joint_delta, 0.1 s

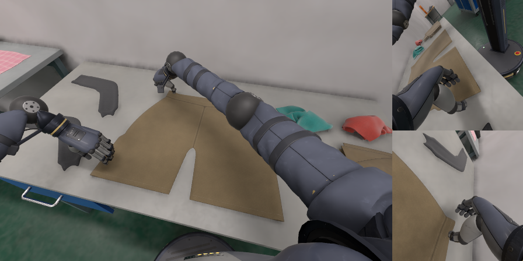R joints 71 -3 -57 31 50 -48 -28, 774 -17 853, 26 -22 -94, 64 76 0, 52, tips 15 14 124, 21 80 126, 4 80 125, -12 81 122, -27 83 109. L joints 51 53 -53 90 105 -90 -84, 465 254 846, 0 0 -100, 42 91 0, 52, tips 15 -14 124, 21 -80 126, 4 -81 125, -12 -81 122, -27 -83 109. Torso joints 653. Base. Head -12 52. Camera 124 -15 1357, 60 -13 -79, -21 -98 0

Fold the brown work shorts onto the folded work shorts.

R501491486472520521487501t500500500i500500500m500500500r500500500l500500500 L494498495487507505486501t500501500i500500500m500500500r500500500l500499500 B500500500 E500500
